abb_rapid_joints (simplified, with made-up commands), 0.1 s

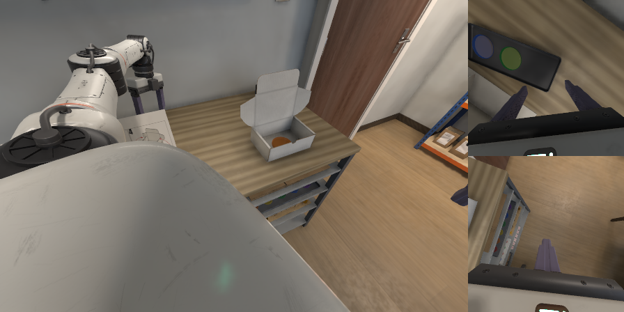R joints 116 9 -114 70 -70 74 56, 580 -38 1060, 23 0 -97, 0 -100 0, 0. L joints 78 82 -86 25 -88 95 63, 217 782 928, -15 -10 -98, 84 51 -18, 100. Torso joints 392. Base. Head 54 46. Camera 117 66 1362, 40 57 -72, 81 -58 0
T_ROB_R: MoveAbsJ [115.9,8.6,-113.9,70.2,-70.0,74.4,56.4], v10, fine, tool0;
T_ROB_R: g_MoveTo 0.0;
T_ROB_L: MoveAbsJ [78.1,81.9,-85.8,24.6,-88.1,95.0,63.5], v10, fine, tool0;
T_ROB_L: g_MoveTo 99.8;
Set_torso [392.0];
Set_base [0.0,0.0,0.0];
Set_head [54.5,45.9];

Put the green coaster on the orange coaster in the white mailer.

T_ROB_R: g_MoveTo 0.1;
T_ROB_L: MoveAbsJ [73.1,91.8,-86.9,37.5,-83.8,89.2,70.6], v600, fine, tool0;
Set_base [0.0,0.1,0.0];
